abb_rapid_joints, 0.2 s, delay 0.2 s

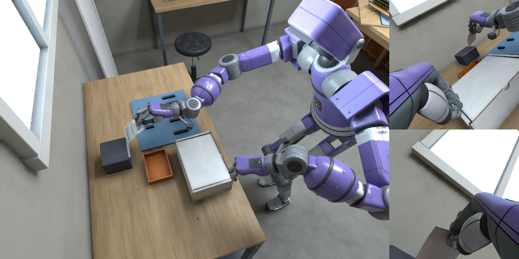R joints 98 18 -77 61 -34 -45 102, 812 -79 177, 87 -2 -50, 50 -1 87, 0, tips 15 43 123, 21 52 125, 5 57 124, -12 53 121. L joints 66 71 -32 124 62 -54 31, 517 222 146, 23 -19 -95, -91 31 -28, 0, tips 14 -42 124, 21 -51 126, 4 -50 125, -13 -50 122. Torso joints 400. Base. Camera 761 596 938, -15 -60 -79, -96 28 -2
T_ROB_R: MoveAbsJ [98.2,17.7,-76.7,61.4,-33.7,-44.7,102.0], vmax, fine, tool0;
T_ROB_R: g_MoveTo 0.0;
T_ROB_R: Set_thumb [14.8,42.6,123.0];
T_ROB_R: Set_index [20.8,52.4,125.0];
T_ROB_R: Set_middle [4.5,56.9,123.9];
T_ROB_R: Set_ring [-12.2,53.0,120.8];
T_ROB_L: MoveAbsJ [66.3,70.6,-32.1,124.4,61.9,-54.0,30.9], vmax, fine, tool0;
T_ROB_L: g_MoveTo 0.0;
T_ROB_L: Set_thumb [14.2,-42.2,123.5];
T_ROB_L: Set_index [21.5,-51.5,125.6];
T_ROB_L: Set_middle [4.4,-49.7,125.2];
T_ROB_L: Set_ring [-12.6,-50.5,122.0];
Set_torso [400.1];
Set_base [0.0,0.0,0.0];

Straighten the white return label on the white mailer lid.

T_ROB_R: MoveAbsJ [95.2,18.2,-75.8,74.1,-31.2,-55.8,97.0], vmax, fine, tool0;
T_ROB_R: Set_thumb [16.5,52.1,119.5];
T_ROB_R: Set_index [20.2,44.6,121.9];
T_ROB_R: Set_middle [4.6,54.5,122.6];
T_ROB_R: Set_ring [-12.2,52.8,120.7];
T_ROB_L: MoveAbsJ [69.6,66.3,-33.9,119.0,66.7,-54.0,20.6], vmax, fine, tool0;
T_ROB_L: g_MoveTo 0.3;
T_ROB_L: Set_thumb [14.4,-44.4,122.8];
T_ROB_L: Set_index [21.5,-49.4,124.6];
T_ROB_L: Set_middle [4.6,-49.3,124.7];
T_ROB_L: Set_ring [-12.6,-50.4,122.1];
Set_base [-0.2,0.0,0.0];
